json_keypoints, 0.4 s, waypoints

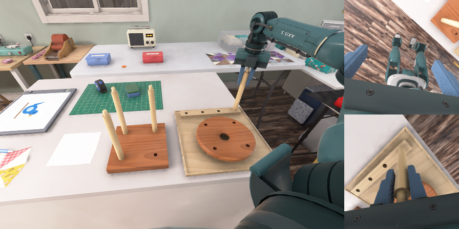R 435 -590 175, 0 0 -100, -82 -57 0, 22. L 390 148 415, 0 0 -100, 0 -100 0, 110. Base. Head -31 40. Camera 102 -44 477, 65 -40 -64, -52 -85 0
{"right": {"points": [434.2, -589.6, 294.8, 452.0, -578.0, 174.9, 417.3, -601.8, 174.8]}, "left": {"points": [389.9, 147.7, 534.6, 390.1, 82.5, 414.6, 389.9, 212.5, 414.5]}, "base": [0.0, 0.0, 0.000], "head": [-0.549, 0.700]}

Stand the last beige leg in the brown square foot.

{"right": {"points": [434.1, -589.7, 299.5, 443.0, -584.2, 179.5, 426.5, -595.6, 179.4]}, "base": [-0.1, 0.1, 0.000]}
